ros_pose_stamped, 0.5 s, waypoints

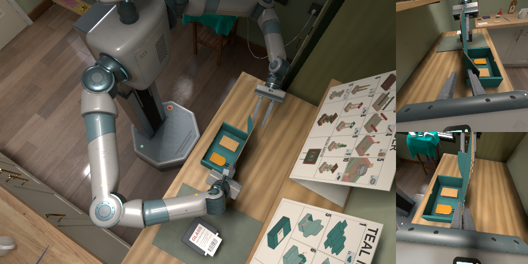R 619 -184 1058, -1 71 -71, 100 1 -1, 3. L 620 56 1063, 14 -84 -53, -99 -17 0, 37. Base. Camera 619 -446 2053, -20 30 -93, 85 52 -1
right_pose: {position: {x: 0.6193, y: -0.1839, z: 1.0582}, orientation: {x: -0.651, y: -0.656, z: -0.267, w: 0.273}}
right_gripper: {position: 0.0026}
left_pose: {position: {x: 0.6199, y: 0.0563, z: 1.0626}, orientation: {x: 0.669, y: -0.564, z: 0.369, w: 0.313}}
left_gripper: {position: 0.0365}
base: {forward: 0.0000, left: 0.0000, turn_left: 0.000}

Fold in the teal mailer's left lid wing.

right_pose: {position: {x: 0.6206, y: -0.1841, z: 1.0582}, orientation: {x: -0.654, y: -0.653, z: -0.269, w: 0.271}}
right_gripper: {position: 0.0000}
left_pose: {position: {x: 0.6107, y: -0.0165, z: 1.0626}, orientation: {x: 0.624, y: -0.614, z: 0.342, w: 0.341}}
left_gripper: {position: 0.0435}
base: {forward: -0.0006, left: 0.0002, turn_left: 0.000}
